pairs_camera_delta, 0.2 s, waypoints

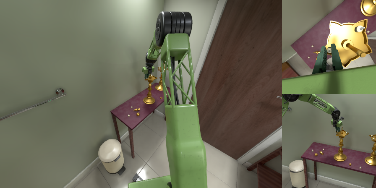R 58 -169 1062, -13 63 77, 89 -27 37, 15. Base. Head -9 35. Camera 1504, 0 -81 -58

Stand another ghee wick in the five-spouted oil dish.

position x=+0 y=+0 z=+0 rotation rx=+0.1 ry=+0.0 rz=-0.1 grip=+5 | head pan=+0.1 tilt=+0.0
